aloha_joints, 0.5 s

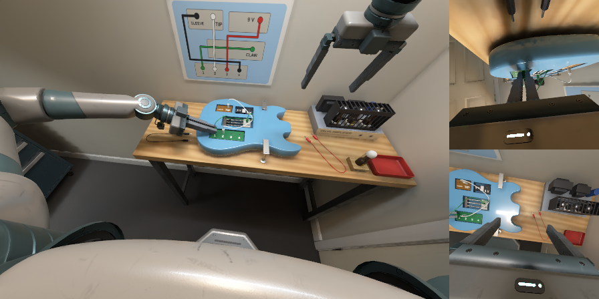R joints 122 47 -101 111 -76 89 -117, 575 -244 283, 21 0 -98, 0 -100 0, 128. L joints 88 59 -111 116 138 -20 112, 549 110 73, 16 -86 -48, 98 18 1, 8. Torso joints 671. Base. Camera 126 9 536, 58 7 -81, 12 -99 0
[1.541, 1.023, -1.936, 2.033, 2.407, -0.347, 1.959, 0.07, 2.130, 0.820, -1.759, 1.945, -1.328, 1.547, -2.042, 1.00, 0.671, 0.000, 0.000, 0.000]

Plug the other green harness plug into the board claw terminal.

[1.520, 1.013, -1.938, 2.017, 2.399, -0.345, 1.950, 0.00, 2.127, 0.816, -1.760, 1.937, -1.328, 1.547, -2.047, 1.00, 0.670, 0.000, 0.000, 0.000]
